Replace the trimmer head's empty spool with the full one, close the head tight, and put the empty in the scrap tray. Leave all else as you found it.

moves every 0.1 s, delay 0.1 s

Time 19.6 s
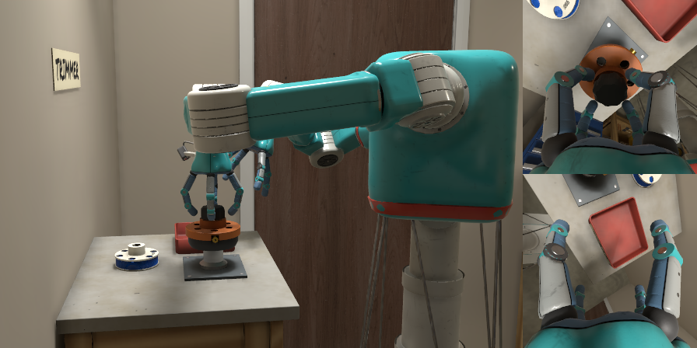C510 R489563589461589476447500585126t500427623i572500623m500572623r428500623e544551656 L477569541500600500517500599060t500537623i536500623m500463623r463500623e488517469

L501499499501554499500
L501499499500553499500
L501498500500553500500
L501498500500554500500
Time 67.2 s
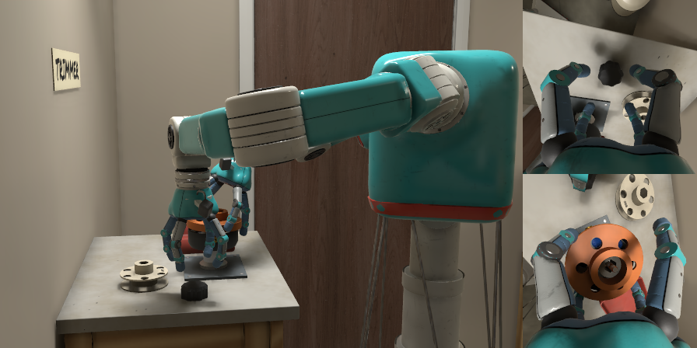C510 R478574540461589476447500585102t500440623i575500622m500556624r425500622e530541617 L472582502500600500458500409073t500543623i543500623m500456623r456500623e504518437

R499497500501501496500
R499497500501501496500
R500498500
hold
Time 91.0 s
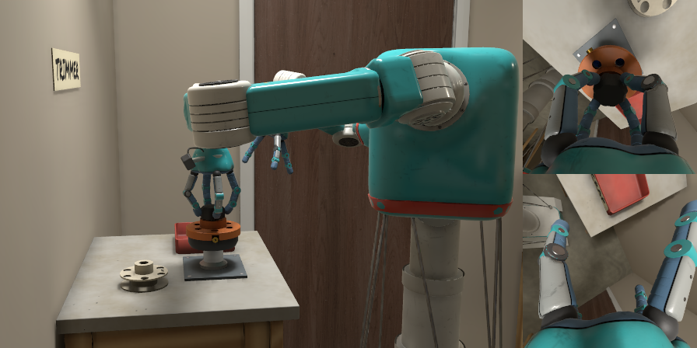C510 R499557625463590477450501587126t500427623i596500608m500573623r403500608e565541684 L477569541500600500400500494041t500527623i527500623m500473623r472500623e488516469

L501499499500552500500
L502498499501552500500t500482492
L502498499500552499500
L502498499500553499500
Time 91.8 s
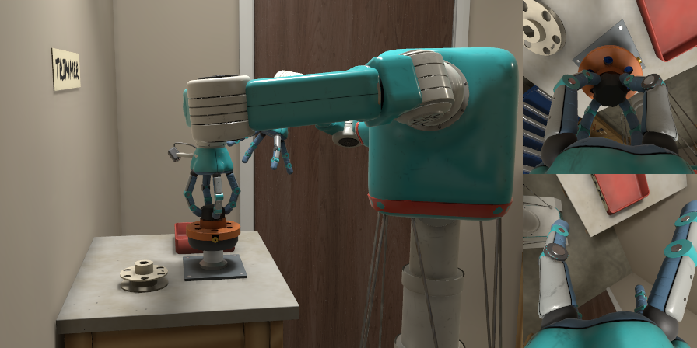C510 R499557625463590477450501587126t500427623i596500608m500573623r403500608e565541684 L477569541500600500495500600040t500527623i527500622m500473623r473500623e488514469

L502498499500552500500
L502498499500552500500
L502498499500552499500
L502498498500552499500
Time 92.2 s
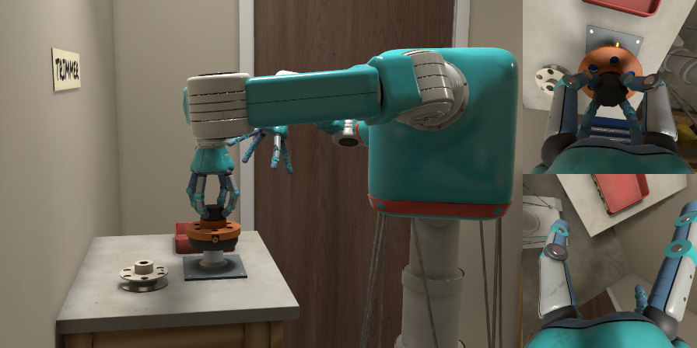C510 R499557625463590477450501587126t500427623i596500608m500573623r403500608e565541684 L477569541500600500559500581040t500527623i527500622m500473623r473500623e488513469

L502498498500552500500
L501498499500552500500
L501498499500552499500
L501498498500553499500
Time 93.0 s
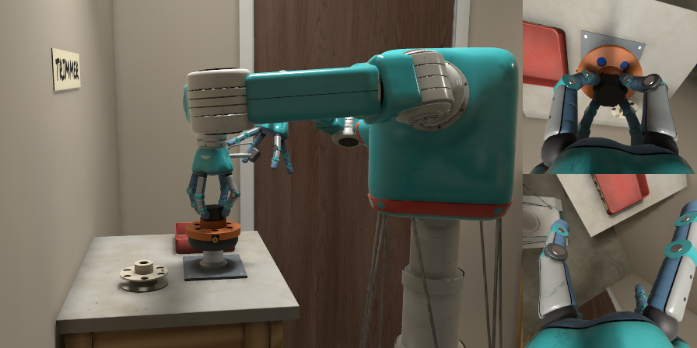C510 R499557625463590477450501587126t500427623i596500608m500573623r403500608e565541684 L477569541500600500580500440040t500527623i527500622m500473623r473500623e488512469

L501498499500552499500
L501498499500548499500e500496499
L501498499500530500500
L501498499500511500500
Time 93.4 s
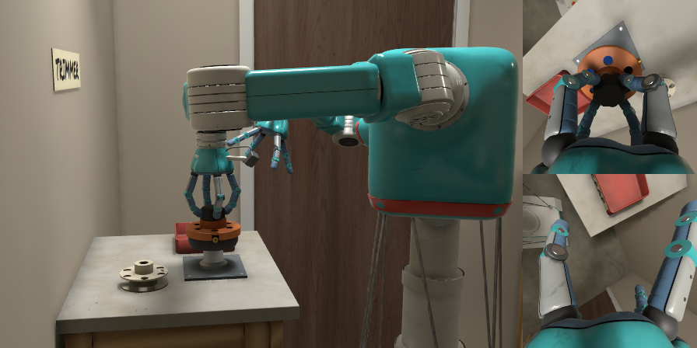C510 R499557625463590477450501587126t500427623i596500608m500573623r403500608e565540684 L477569541500600500528500404040t500527623i527500622m500473623r473500623e488510469

hold
hold
L501498499500499500500t500486494i482501493m499520492r519501492
L501498499500496500500t500495498i494500498m500507498r507500498
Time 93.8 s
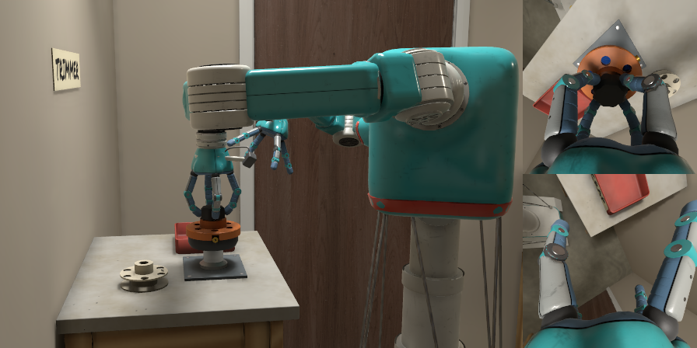C510 R499557625463590477450501587126t500427623i596500608m500573623r403500608e565540684 L477569541500600500527500404040t500527623i527500622m500473623r473500623e488511469

L501498499500484500500t500501500i501500500m500499500r499500500
L501498499500471500500t500502500i502500500m500498500r498500500
L501498499499459500500t500503500i503500500m500497500r497500500
L501499500499451500500t500504500i504500500m500497500r496500500
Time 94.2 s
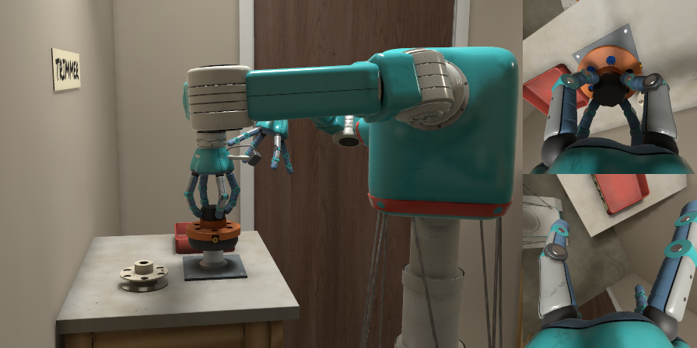C510 R499557625463590477450501587126t500427623i596500608m500573623r403500608e565540684 L477569540500600500562500422046t500529623i530500623m500469623r470500623e488511468

L501499500500448501500t500508500i508500500m500493500r493500500
L500498500500447501500
L500498500500446500500i505500500m500496500
L501499500500447500500i502500500
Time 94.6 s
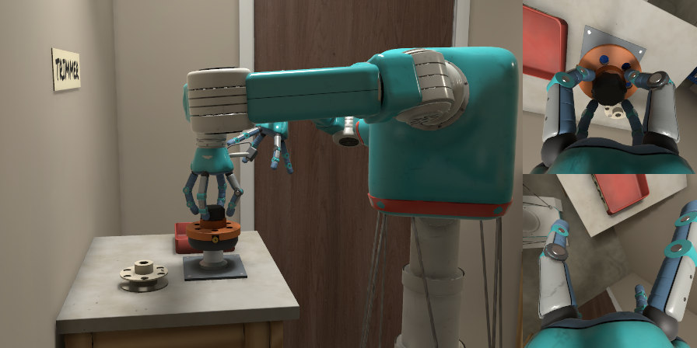C510 R499557625463590477450501587126t500427623i596500608m500573623r403500608e565540684 L477569541500600500600500490059t500536623i537500623m500463623r464500623e488512468

L501499500499447500500
L501498500499447500500
L501498500500447501500
L501499500500446501500e500498498
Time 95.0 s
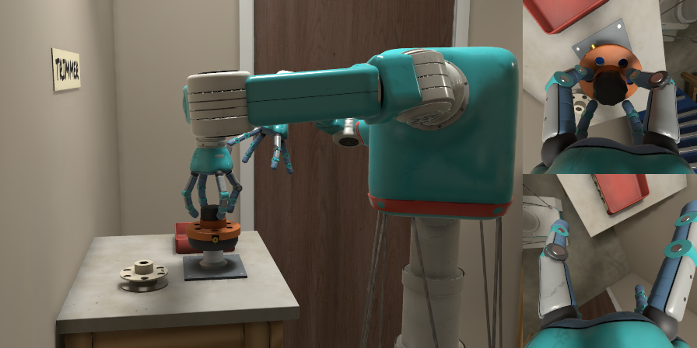C510 R499557625463590477450501587126t500427623i596500608m500573623r403500608e565540684 L477569541500600500569500572060t500537623i537500623m500463623r463500623e488513469

L501499499500446500500
L501498500500447500500
L501498500499447500500
L501499500499446500500
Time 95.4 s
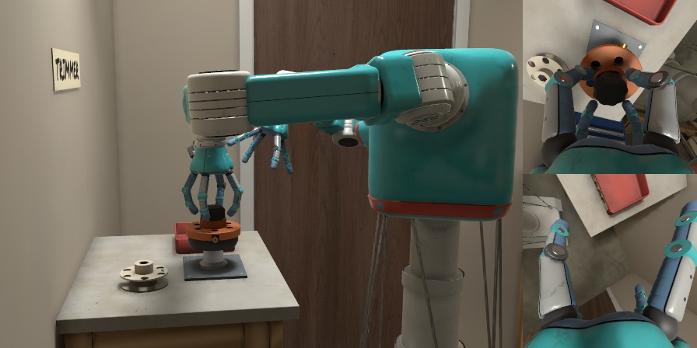C510 R499557625463590477450501587126t500427623i596500608m500573623r403500608e565541684 L477569541501600500495500600060t500537623i537500623m500463623r463500623e488513469

L500498500500446501500
L500498500500447501500
L501499499500447500500
L501499499499447500500
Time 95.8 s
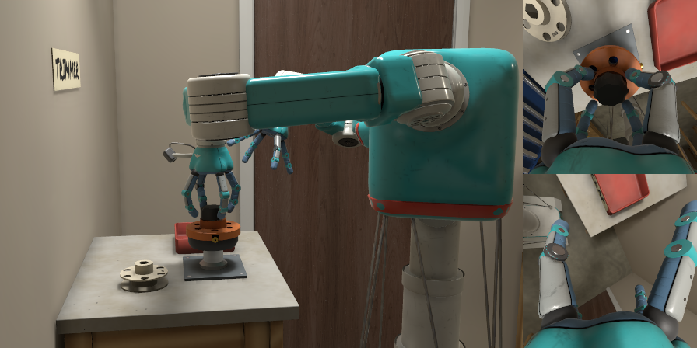C510 R499557625463590477450501587126t500427623i596500608m500573623r403500608e565541684 L477569541500600501432500573060t500537623i537500623m500463623r463500623e488514468

L501499500499447500500
L501498501500446501500
L501498500500446501500
L501498499499447500500
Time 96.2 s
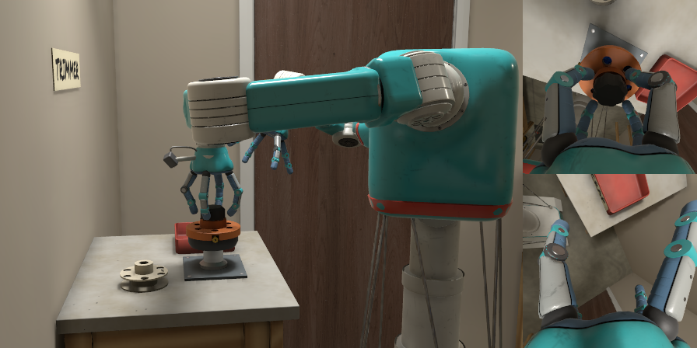C510 R499557625463590477450501587126t500427623i596500608m500573623r403500608e565541684 L477569541500600500400500501060t500537623i537500623m500463623r463500623e488515468

L501499500499447500500
L501499500500447500500
L501499500500447500500
L500498499500450500500
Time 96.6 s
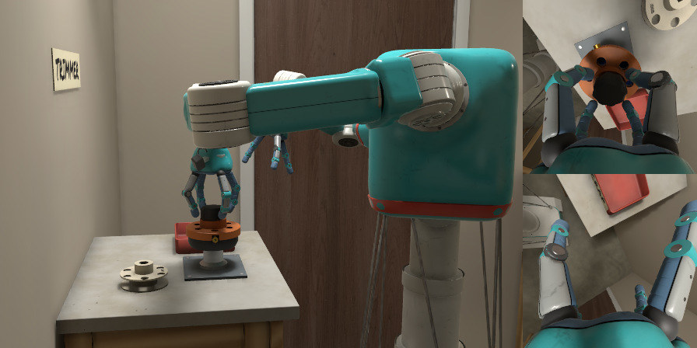C510 R499557625463590477450501587126t500427623i596500608m500573623r403500608e565541684 L477569541500600500430500429060t500537623i537500623m500463623r463500623e488517469

L500498500500468501500
hold
L501499500
hold
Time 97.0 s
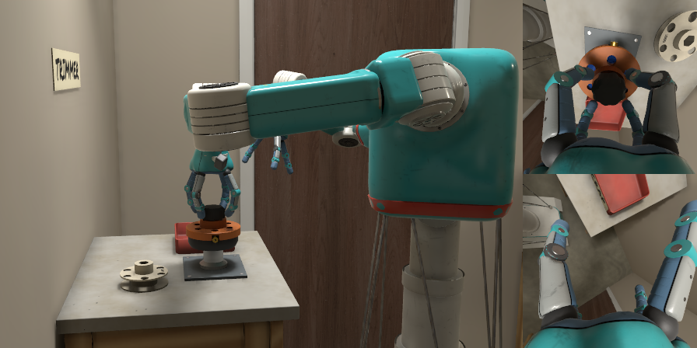C510 R499557625463590477450501587126t500427623i596500608m500573623r403500608e565541684 L477569541500600500452500412060t500537623i537500623m500463623r463500623e488517469

Lt500496500i496500500m500505500r504500500
Lt500488500i488500500m500512500r512500500
L501499499500505500500m500512500
L501499499500523500500t500488500i488500500m500512500r512500500
L501499500500542500500t500500499i498500499m500504498r502500499
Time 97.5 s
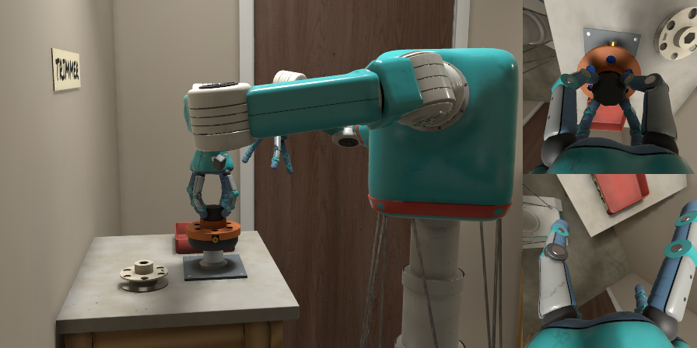C510 R499557625463590477450501587126t500427623i596500608m500573623r403500608e565541684 L477569541500600500440500420043t500527624i529500624m500471624r472500624e488517468

L501499500500550499500t500493496i489500495m500514494r511500495
L501499499500552499500t500486493i479500490m500523489r520500490
L501498499500552500500t500483492i476500488m500526487r524500488
L501498499501552500500t500484493i477500489
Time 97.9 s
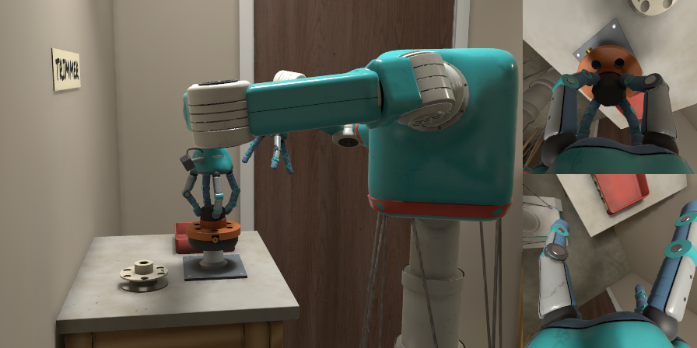C510 R499557625463590477450501587126t500427623i596500608m500573623r403500608e565541684 L477569541500600500400500495040t500526622i527500622m500472623r473500622e488516469

L501498499501552500500
L501497499500552500500i478500490
L501497499500552500500
L501497499500552500500
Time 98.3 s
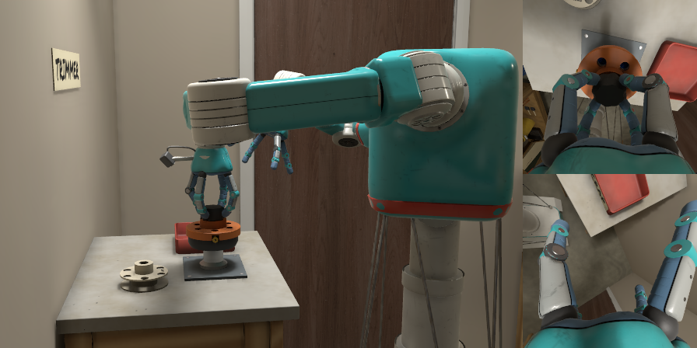C510 R499557625463590477450501587126t500427623i596500608m500573623r403500608e565541684 L477569541500600500425500567040t500526622i527500622m500473623r473500622e488515469

L500497499501552500500
L500497499501552500500
L500497498500552500500
L500497498500552500500
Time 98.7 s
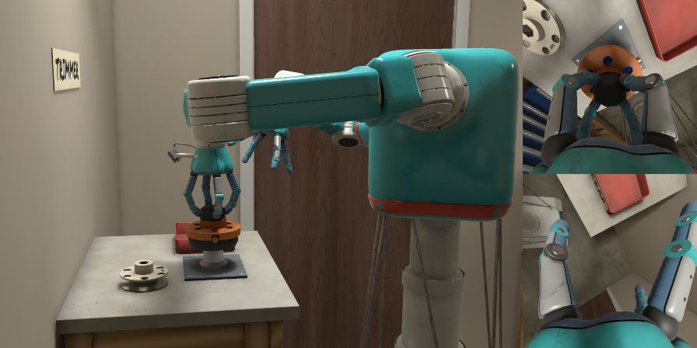C510 R499557625463590477450501587126t500427623i596500608m500573623r403500608e565541684 L477569541500600500495500600040t500526622i527500622m500473623r473500622e488514469

L500497499500552500500
L500497498501552500500
L500497499501552500500
L500498499500552500500
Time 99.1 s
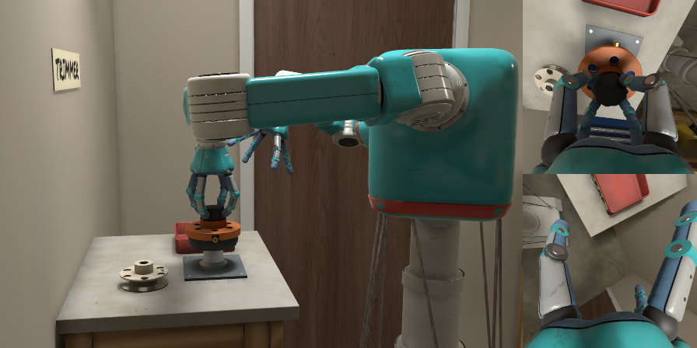C510 R499557625463590477450501587126t500427623i596500608m500573623r403500608e565541684 L477569541500600500559500581040t500527622i527500622m500473623r473500622e488513469

L500497499500552500500
L500497499500552500500e500495499
L500497499500552500500
L500497499500552500500
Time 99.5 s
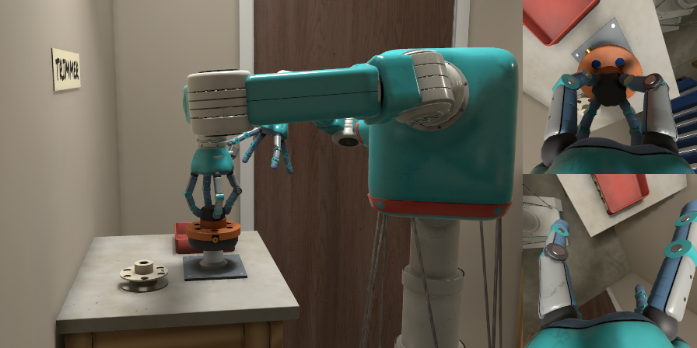C510 R499557625463590477450501587126t500427623i596500608m500573623r403500608e565540684 L477569541500600500599500515040t500526622i527500622m500473623r473500622e488512469

L500497499500552500500
L500497499500552500500
L500497499500552500500
L500497499500552499500
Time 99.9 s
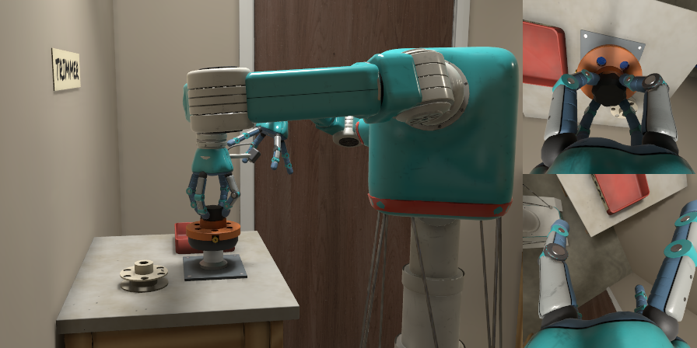C510 R499557625463590477450501587126t500427623i596500608m500573623r403500608e565541684 L477569541500600500574500433040t500526622i527500622m500473623r473500622e488511469

L500498499500552499500
L500498500501549500500
L500497500500531500500
L500497500500511500500
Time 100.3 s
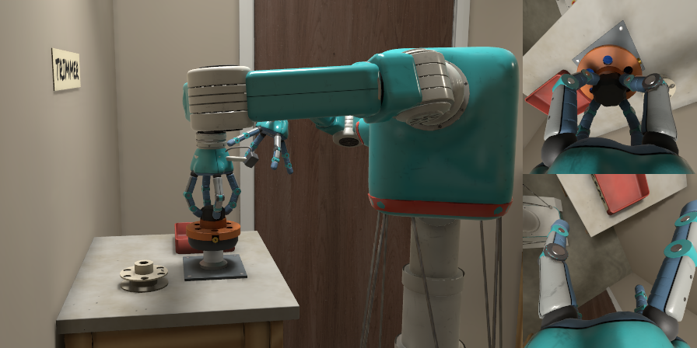C510 R499557625463590477450501587126t500427623i596500608m500573623r403500608e565541684 L477569541500600500527500404040t500526622i527500622m500473623r473500622e488511469

hold
hold
L500497500500498500500t500488495i482500493m500519492r517500493
L500497500500495500500t500496499i494500498m500507498r506500498
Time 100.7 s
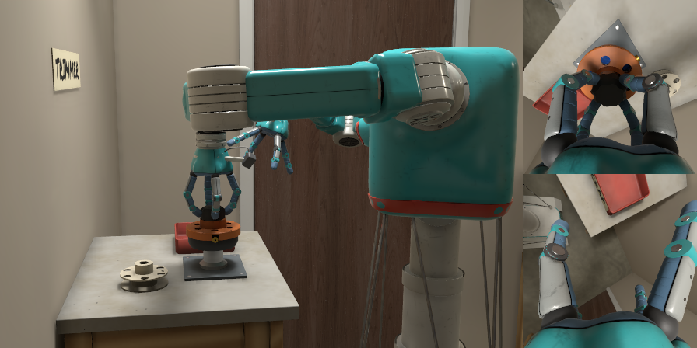C510 R499557625463590477450501587126t500427623i596500608m500573623r403500608e565541684 L477569541500600500527500404040t500526622i527500622m500473623r473500622e488511469

L500497500500484501500t500501500i501500500m500499500r499500500
L501498500500471501500t500502500i502500500m500498500r498500500
L501498500500459500500t500503500i503500500m500497500r497500500
L501498500499451500500t500504500i503500500m500496500r496500500
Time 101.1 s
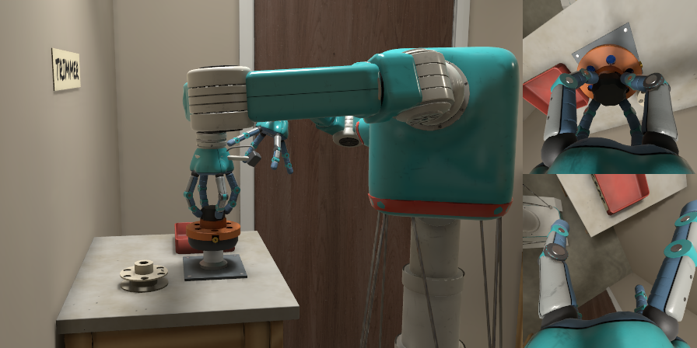C510 R499557625463590477450501587126t500427623i596500608m500573623r403500608e565540684 L477569541500600500562500422046t500530623i530500623m500470623r471500622e488511468

L501499500499447500500t500507500i507500500m500493500r493500500
L501499500500446500500i505500500m500494500
L501499499500447500500m500496500e500499499
L501498499500447501500
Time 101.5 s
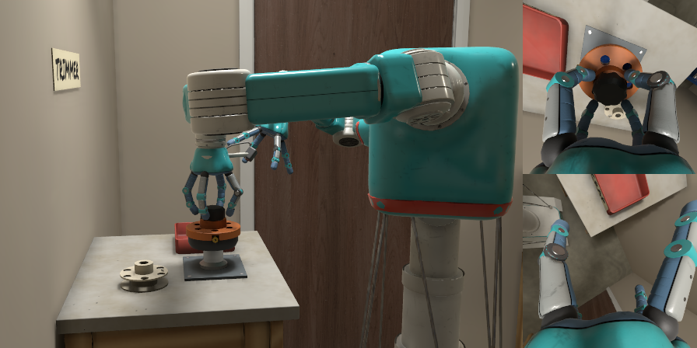C510 R499557625463590477450501587126t500427623i596500608m500573623r403500608e565541684 L477569541500600500600500490059t500536623i536500623m500464623r465500623e488512469

L501498500500447501500
L501499500500446500500
L501499499500446500500
L501499499499447500500
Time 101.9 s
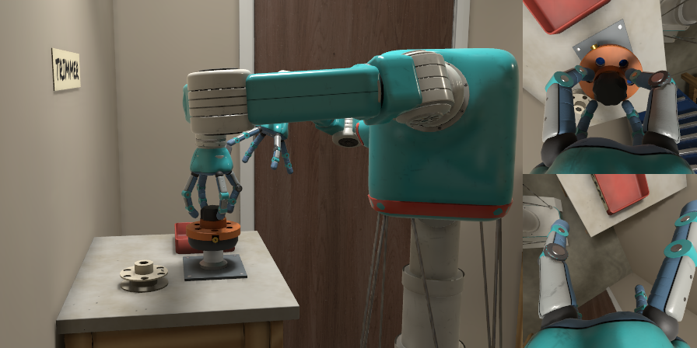C510 R499557625463590477450501587126t500427623i596500608m500573623r403500608e565541684 L477569540500600500569500573059t500536623i536500623m500463623r464500623e488512468

L501498500499447500500
L501498500500446500500
L501499500500446501500
L501499500500447501500
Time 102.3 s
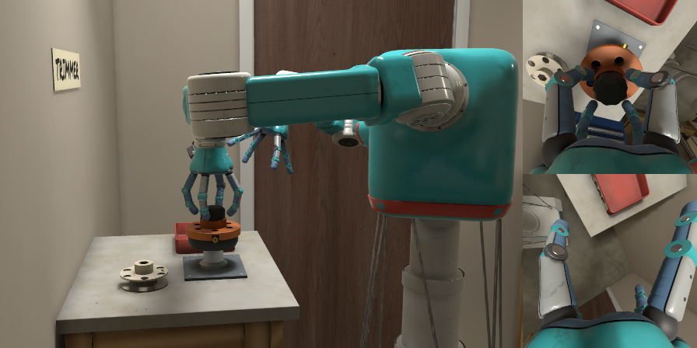C510 R499557625463590477450501587126t500427623i596500608m500573623r403500608e565541684 L477569541500600500495500600059t500536623i536500623m500463623r464500623e488513468

L502499500500447500500
L501499500499447500500
L501499500499447500500
L501498500500446501500
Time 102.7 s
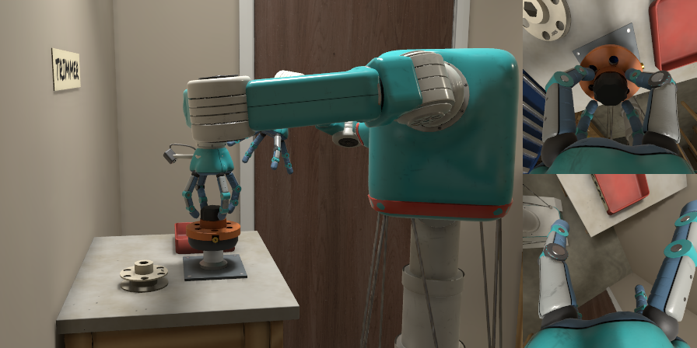C510 R499557625463590477450501587126t500427623i596500608m500573623r403500608e565541684 L477569541500600500431500573059t500536623i536500623m500463623r464500623e488515469

L501498500500446501500
L501498499500447500500
L501499500500447500500
L501499500499446500500
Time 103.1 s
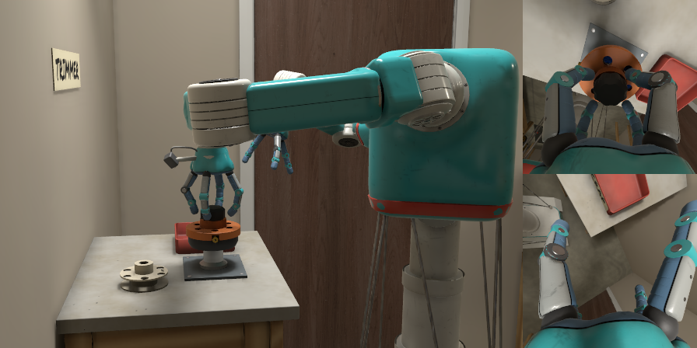C510 R499557625463590477450501587126t500427623i596500608m500573623r403500608e565541684 L477569541500600500400500490059t500536623i536500623m500463623r464500623e488516468

L501499500499446500500
L501499499500447500500
L501498499500447501500
L501498499499450501500
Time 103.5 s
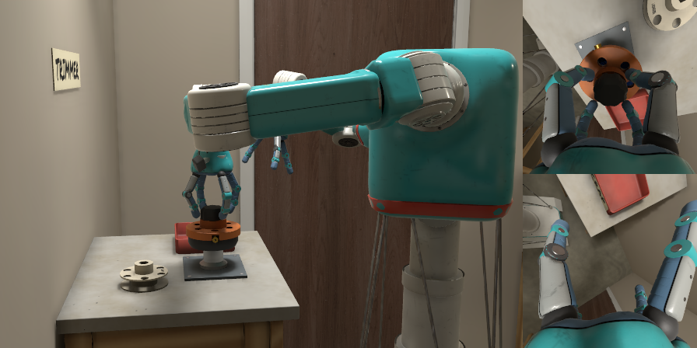C510 R499557625463590477450501587126t500427623i596500608m500573623r403500608e565541684 L477569540500600500430500428059t500536623i536500623m500463623r464500623e488518468

L501499500500469500500
L501499500500489500500
hold
hold
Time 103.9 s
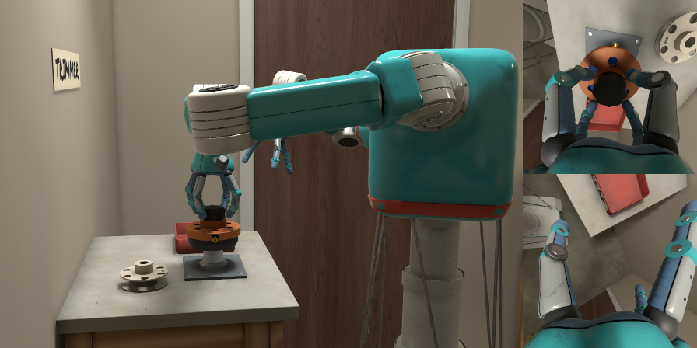C510 R499557625463590477450501587126t500427623i596500608m500573623r403500608e565541684 L477569540500600500453500412059t500536623i536500623m500463623r464500623e488518469

L501499500500501500500t500497500i496500500m500504500r503500500
L501499500500505500500t500489500i489500500m500512500r511500500
L500499500500522500500
L500498500500540500500t500489500i489500500m500512500r511500500
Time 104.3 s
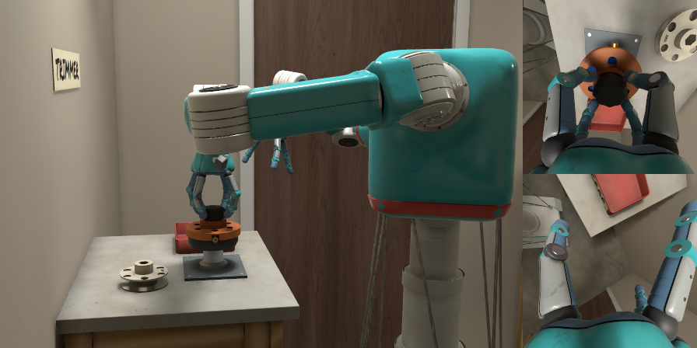C510 R499557625463590477450501587126t500427623i596500608m500573623r403500608e565541684 L477569541500600500434500425044t500528623i528500623m500471624r471500623e488518469

L501498500500549499500t500499499i497500499m500504498r503500499
L502499499501550499500t500488494i481500491m500521490r519500491
L501499499501550500500t500476487i466500480m500535478r534500480e500495498
L501498499500551500500t500471483i461500473m500541472r540500473
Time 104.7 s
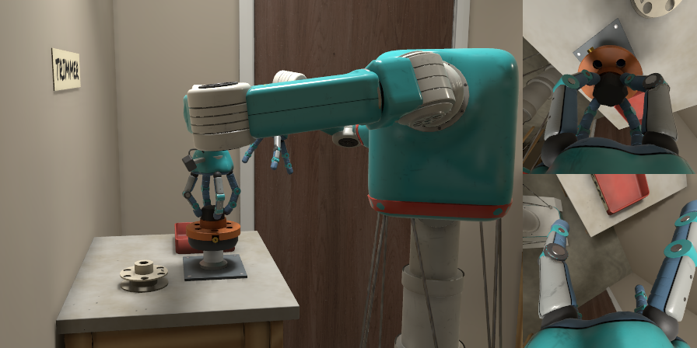C510 R499557625463590477450501587126t500427623i596500608m500573623r403500608e565541684 L477569541500600500400500490040t500527622i526500622m500473622r472500622e488516468

L501497500500551500500m500540473
L502497500501550500500i463500475
L502497499501550500500
L502497499500551500500
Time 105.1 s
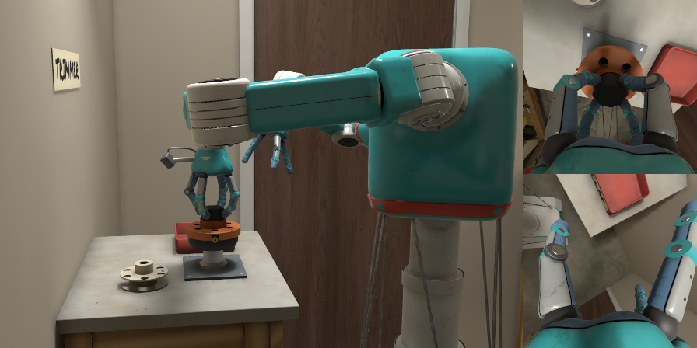C510 R499557625463590477450501587126t500427623i596500608m500573623r403500608e565541684 L477569541500600500416500554039t500526622i526500622m500473622r473500622e488515468

L502497499500551500500
L502497499501551500500
L502497499501550500500
L502497499500550500500
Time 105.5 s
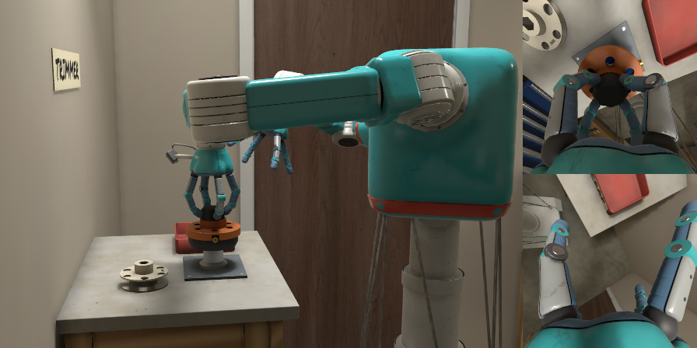C510 R499557625463590477450501587126t500427623i596500608m500573623r403500608e565541684 L477570541500600500476500597039t500526622i526500622m500473622r473500622e488514468

L502497499500551500500
L502497499500551499500
L502497499500550499500
L502497499500550500500
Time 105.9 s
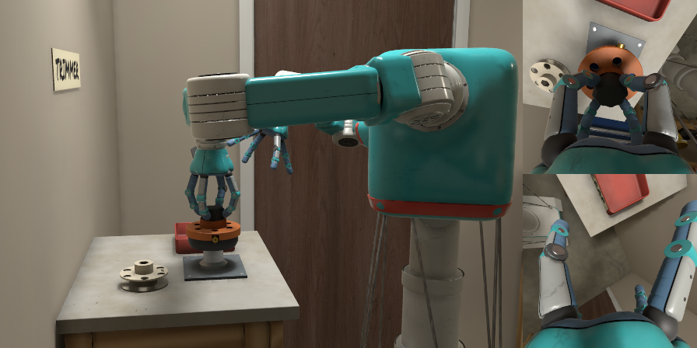C510 R499557625463590477450501587126t500427623i596500608m500573623r403500608e565541684 L477570541500600500558500582039t500526622i526500622m500473622r473500622e488513469

L502497499501551500500
L502497498501549499500
L502497498500538499500
L502497499499527500500
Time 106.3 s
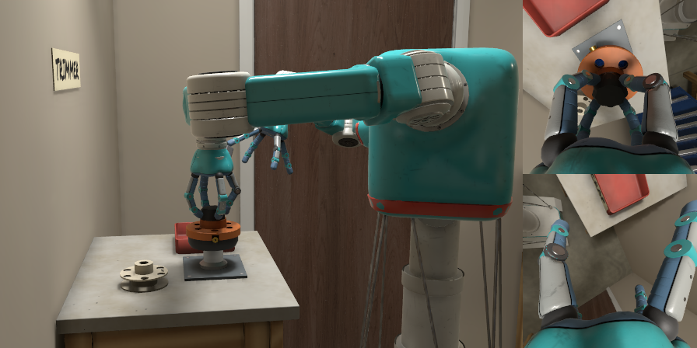C510 R499558625463590477450501587126t500427623i596500608m500573623r403500608e565541684 L477570541500600500595500531039t500526622i526500622m500473622r473500622e488513468

L501497499500522500500
L501497498500520500500
L501497498500520500500
L501497499500520499500
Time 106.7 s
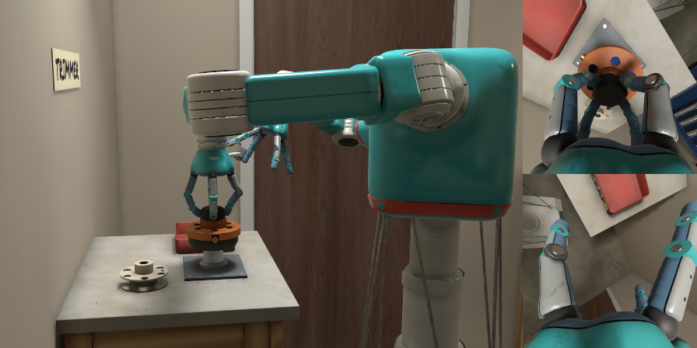C510 R499557625463590477450501587126t500427623i596500608m500573623r403500608e565541684 L477570541499600500600500504039t500526622i526500622m500473622r473500622e488512468

L501497498500520499500
L501497499500521500500
L501497499499521500500
L501497499499521500500e499494502
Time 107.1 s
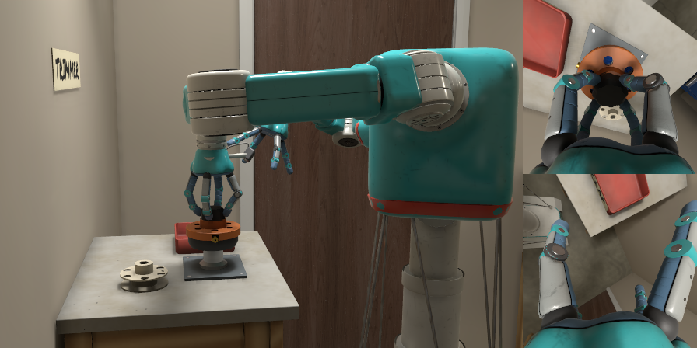C510 R499557625463590477450501587126t500427623i596500608m500573623r403500608e565541684 L477570541500600500597500474040t500526622i526500622m500473622r473500622e488512469

L501497499500521500500
L501497498500521500500
L501497499500516500500
L501497499500510500500
